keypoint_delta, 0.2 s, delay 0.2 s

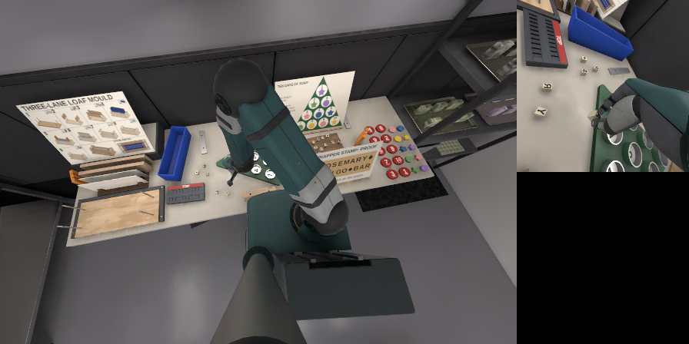R -129 809 324, 8 99 -9, -71 12 69, 3, tips 15 34 124, 16 58 126, 6 45 63. Base. Head -3 68. Camera 893, 0 93 37, 100 0 0

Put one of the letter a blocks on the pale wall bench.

R445513451496503557496498541t502511497i502489496m500500500 B500500500
